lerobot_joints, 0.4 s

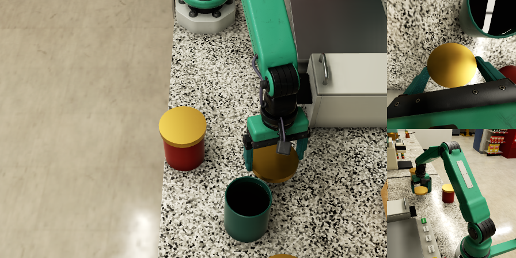R joints -15 42 80 52 0, 553 150 82, 10 3 -99, 26 -97 0, 101. Camera 1159 23 989, -60 -4 -80, -2 100 -3
{"j1.pos": -15.2, "j2.pos": 41.5, "j3.pos": 80.3, "j4.pos": 52.4, "j5.pos": 0.2, "grip.pos": 92}

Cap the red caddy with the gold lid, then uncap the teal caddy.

{"j1.pos": -15.3, "j2.pos": 46.9, "j3.pos": 82.6, "j4.pos": 44.5, "j5.pos": 0.1, "grip.pos": 83}
